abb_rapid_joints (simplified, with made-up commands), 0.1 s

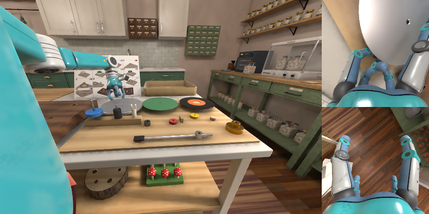R joints 39 78 -14 128 -110 99 -11, 437 -390 215, 47 -12 -87, -47 -87 -14, 126, tips 0 -73 123, 72 0 123, 0 72 123, -72 0 123. L joints 21 74 -13 53 -85 101 -127, 351 633 25, -9 -42 -90, -19 -88 43, 73, tips 0 103 101, 13 0 122, 0 17 79, -10 0 121. Torso joints 421. Base. Head 47 23. Camera 140 67 229, 63 67 -39, 73 -69 0
T_ROB_R: MoveAbsJ [38.6,77.8,-14.0,127.8,-110.0,98.7,-11.0], v10, fine, tool0;
T_ROB_R: g_MoveTo 126.1;
T_ROB_R: Set_thumb [0.0,-72.6,123.2];
T_ROB_R: Set_index [72.4,0.0,123.3];
T_ROB_R: Set_middle [0.0,72.4,123.3];
T_ROB_R: Set_ring [-72.4,0.0,123.3];
T_ROB_L: MoveAbsJ [21.5,73.8,-13.3,52.9,-84.6,101.4,-126.6], v10, fine, tool0;
T_ROB_L: g_MoveTo 72.7;
T_ROB_L: Set_thumb [0.0,103.3,101.0];
T_ROB_L: Set_index [12.5,0.0,122.3];
T_ROB_L: Set_middle [0.0,17.2,79.5];
T_ROB_L: Set_ring [-10.1,0.0,121.3];
Set_torso [421.2];
Set_base [0.0,0.0,0.0];
Set_head [46.6,23.2];

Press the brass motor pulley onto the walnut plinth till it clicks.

T_ROB_R: Set_index [72.3,0.0,123.3];
T_ROB_R: Set_middle [0.0,72.3,123.3];
T_ROB_R: Set_ring [-72.3,0.0,123.3];
T_ROB_L: MoveAbsJ [21.4,73.9,-13.2,53.0,-84.6,101.4,-126.6], v10, fine, tool0;
T_ROB_L: g_MoveTo 72.5;
T_ROB_L: Set_thumb [0.0,102.9,101.6];
T_ROB_L: Set_index [4.1,0.0,117.9];
T_ROB_L: Set_middle [0.0,17.2,79.2];
T_ROB_L: Set_ring [-2.6,0.0,117.1];
Set_base [0.2,0.0,0.0];
Set_head [46.4,23.2];
